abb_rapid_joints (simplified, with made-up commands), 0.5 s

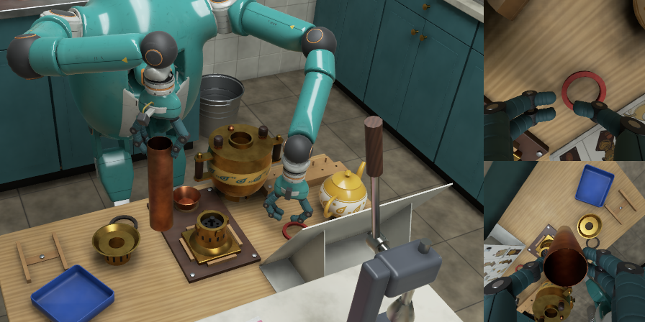R joints 118 54 -71 78 104 -103 -172, 548 -146 370, 0 1 -100, -71 -70 -1, 46, tips 0 -31 145, 12 33 147, -12 31 146. L joints 105 51 -112 80 -75 54 90, 552 209 40, 0 -1 -100, 71 71 -1, 20, tips 0 19 129, 12 -18 130, -12 -18 131. Torso joints 438. Base. Camera 1564 -532 1163, -69 40 -60, 45 89 7
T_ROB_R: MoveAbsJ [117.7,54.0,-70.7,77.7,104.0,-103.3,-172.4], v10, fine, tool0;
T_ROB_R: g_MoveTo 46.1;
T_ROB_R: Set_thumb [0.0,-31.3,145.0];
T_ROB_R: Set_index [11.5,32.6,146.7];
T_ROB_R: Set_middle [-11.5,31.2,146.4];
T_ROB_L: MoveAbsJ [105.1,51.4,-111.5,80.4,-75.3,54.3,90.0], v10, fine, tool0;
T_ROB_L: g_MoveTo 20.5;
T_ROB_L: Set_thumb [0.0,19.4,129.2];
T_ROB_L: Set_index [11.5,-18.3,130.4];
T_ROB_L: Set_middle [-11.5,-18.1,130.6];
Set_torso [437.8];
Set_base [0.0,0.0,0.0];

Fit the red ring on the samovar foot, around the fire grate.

T_ROB_R: MoveAbsJ [117.7,53.9,-70.7,77.6,104.0,-103.3,-172.5], v10, fine, tool0;
T_ROB_R: g_MoveTo 31.1;
T_ROB_R: Set_thumb [0.0,-3.9,135.5];
T_ROB_R: Set_index [11.5,8.7,140.5];
T_ROB_R: Set_middle [-11.5,8.4,140.3];
T_ROB_L: MoveAbsJ [101.3,47.3,-113.5,75.8,-75.8,50.4,89.5], v100, fine, tool0;
T_ROB_L: Set_thumb [0.0,19.1,129.1];
T_ROB_L: Set_index [11.5,-18.4,130.3];
T_ROB_L: Set_middle [-11.5,-17.5,130.9];
Set_base [-0.2,0.1,0.0];
